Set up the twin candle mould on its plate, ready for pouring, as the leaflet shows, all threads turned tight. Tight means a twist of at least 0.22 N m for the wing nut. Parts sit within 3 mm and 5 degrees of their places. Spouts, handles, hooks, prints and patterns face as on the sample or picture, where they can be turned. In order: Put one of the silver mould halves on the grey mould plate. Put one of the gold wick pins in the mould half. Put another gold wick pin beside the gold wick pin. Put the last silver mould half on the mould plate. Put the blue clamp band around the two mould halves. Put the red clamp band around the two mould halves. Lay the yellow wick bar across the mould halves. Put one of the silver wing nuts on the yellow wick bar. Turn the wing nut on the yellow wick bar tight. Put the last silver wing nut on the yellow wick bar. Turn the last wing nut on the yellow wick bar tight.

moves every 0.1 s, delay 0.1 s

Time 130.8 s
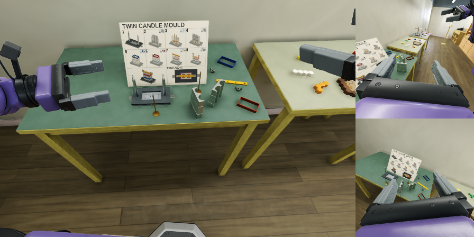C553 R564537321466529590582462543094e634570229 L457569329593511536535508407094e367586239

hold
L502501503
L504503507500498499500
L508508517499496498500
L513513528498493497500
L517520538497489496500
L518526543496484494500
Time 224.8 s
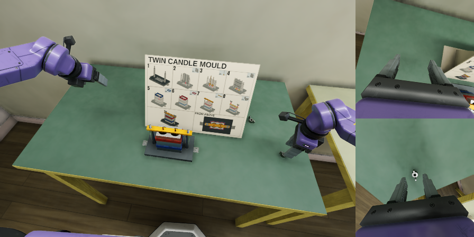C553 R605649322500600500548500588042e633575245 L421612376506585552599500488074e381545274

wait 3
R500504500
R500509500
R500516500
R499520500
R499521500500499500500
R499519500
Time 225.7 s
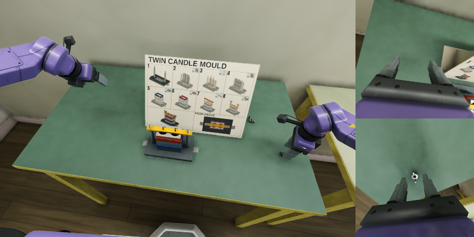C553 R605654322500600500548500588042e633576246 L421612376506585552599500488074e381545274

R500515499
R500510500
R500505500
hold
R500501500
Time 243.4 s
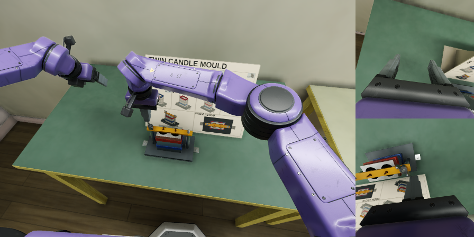C553 R473628344500600500401500515000e546566302 L421612376506585552599500488074e382545274

hold
hold
hold
hold
hold
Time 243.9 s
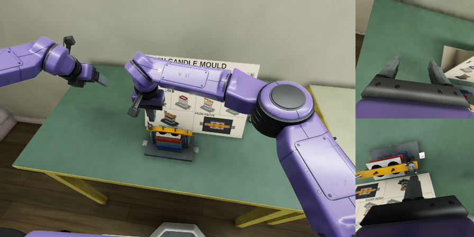C553 R477628344500600500401500515000e550566303 L421612376506585552599500488074e382545274

R501499500500500500540
R501499500500500500540
R500499499500500500539
R500500499
hold
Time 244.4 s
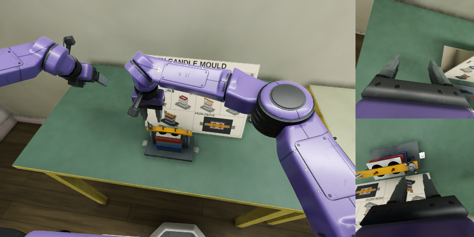C553 R477628344500600500401500515042e550566303 L421612376506585552599500488074e381545274

hold
R500500497
R499500491
R497500484
R497500478
R497500478
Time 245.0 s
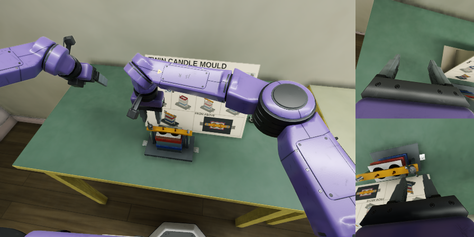C553 R477628342500600500401500515042e551566303 L421612376506585552599500488074e382545274

R498500482
R499500489
hold
hold
hold
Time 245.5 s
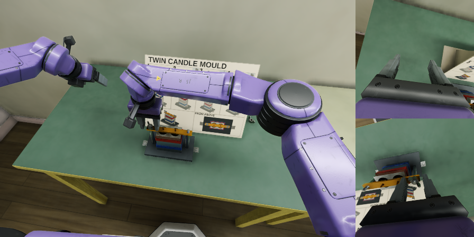C553 R476628335500600501401500515042e553565304 L421612376506585552599500488074e382545274

R500500500500500500460
R500500500500500500460
R500500500500500500463
hold
R500500500500509500500
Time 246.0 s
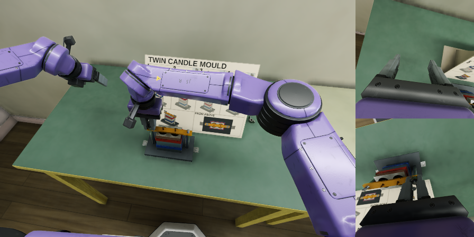C553 R476628335500600500401500515016e553565304 L421612376506585552599500488074e381545274

R500500500500524500500
R500500500500543500500
R500500500500557500500
R500500500500565500500
R500500500500568500500e501514501
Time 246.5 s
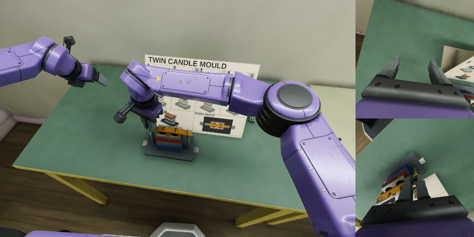C553 R476628335500600500420500559016e553566304 L421612376506585552599500488074e381545274

R499500500500568500500
R499500500500566500500
R499500500500561500500
R499500500500555500500
R499500500500546500500
